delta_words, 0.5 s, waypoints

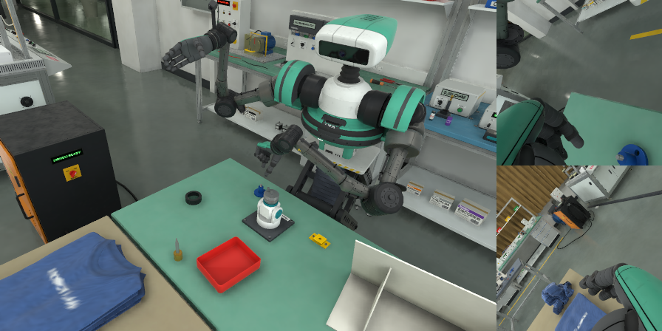R -183 269 1002, -6 18 -98, -98 19 9, 96, tips 15 -12 123, 21 106 124, 4 106 125, -13 107 122, -28 104 102. L 94 634 954, -26 97 1, 19 6 -98, 19, tips 15 -23 125, 15 -71 125, 7 -43 74, -10 -40 66, -22 -39 59. Base. Camera 763, 3 55 84, 100 -5 0

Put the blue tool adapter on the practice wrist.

R right 0 tipaway 0 L left 5 down 52 away 18 tipnear 4 cw 24 tipright 10 close 1t500499500m500500500r500500499l501500500 B500500500
